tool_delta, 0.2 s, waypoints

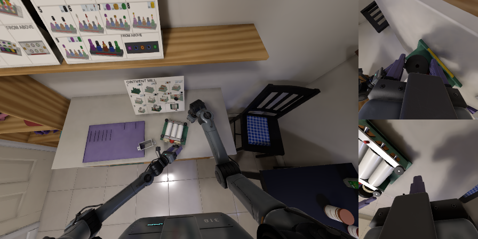R 98 805 306, -1 100 0, 71 0 71, 0. L -18 873 121, 58 49 65, -74 65 17, 64. Base. Camera 943, 0 93 36, 100 0 0

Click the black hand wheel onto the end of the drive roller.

R462514506499499534540 L500500500 B500500500
